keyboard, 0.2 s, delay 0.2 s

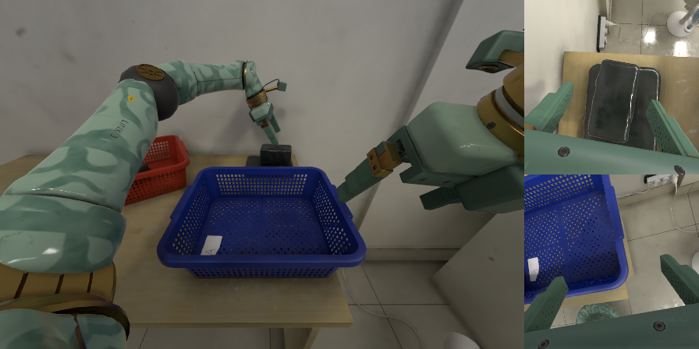R 164 145 173, -11 88 47, 99 12 1, 108. L 49 222 599, 47 88 4, -15 12 -98, 86. Camera 353, 0 55 84, 100 0 0

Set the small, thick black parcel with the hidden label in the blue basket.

L> d2 f24 s2 k3
